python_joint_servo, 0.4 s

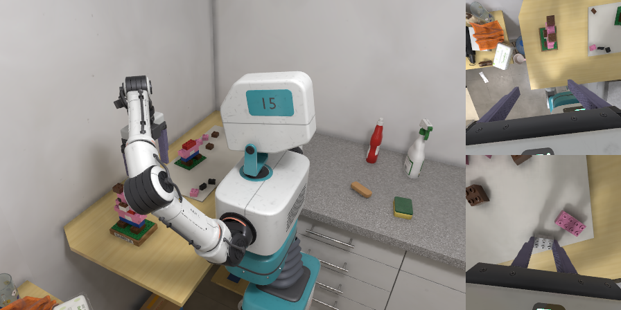R joints 102 73 -104 56 -83 99 12, 401 -615 28, -16 8 -98, -48 -88 0, 46. L joints 161 30 -117 87 148 -109 51, 331 173 379, 0 0 -100, 0 -100 0, 128. Torso joints 341. Base. Camera -286 838 1004, 39 -74 -55, -89 -46 0
right.servo_j([1.779, 1.266, -1.824, 0.982, -1.454, 1.736, 0.206])
right.gripper.move(0.046)
left.servo_j([2.816, 0.530, -2.051, 1.512, 2.580, -1.900, 0.891])
left.gripper.move(0.128)
torso.move(0.341)
base.move(0.000, 0.000, 0.000)

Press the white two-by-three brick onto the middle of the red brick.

right.servo_j([1.807, 1.245, -1.811, 1.002, -1.467, 1.773, 0.187])
right.gripper.move(0.037)
left.servo_j([2.816, 0.532, -2.051, 1.513, 2.579, -1.900, 0.890])
